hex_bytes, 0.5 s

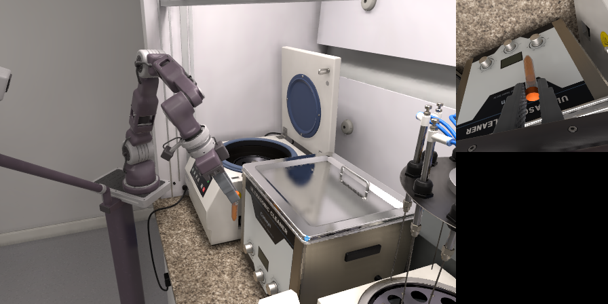R 14 416 689, 48 87 10, -15 -3 99, 18. Camera 705, 0 40 92, 100 -1 0

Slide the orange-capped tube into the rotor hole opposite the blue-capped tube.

638BCA4438C9874B1CE2C
